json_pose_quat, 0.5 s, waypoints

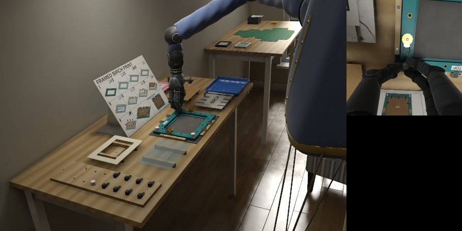R 672 -561 42, -1 0 -100, 20 98 0, 3, tips 0 -14 177, 15 13 178, -15 10 178. Base. Camera 228 1042 773, 26 -87 -43, -96 -26 -6
{"arm": {"position": [0.672, -0.561, 0.042], "rotation": [0.004, -0.101, -0.995, 0.001], "gripper": 0.003, "thumb": [0.000, -0.014, 0.177], "index": [0.015, 0.013, 0.178], "middle": [-0.015, 0.010, 0.178]}, "base": [0.000, 0.000, 0.000]}

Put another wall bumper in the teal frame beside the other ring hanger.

{"arm": {"position": [0.672, -0.561, 0.040], "rotation": [0.006, -0.104, -0.995, 0.002], "gripper": 0.000, "thumb": [0.000, -0.006, 0.174], "index": [0.015, 0.005, 0.176], "middle": [-0.015, 0.005, 0.175]}}
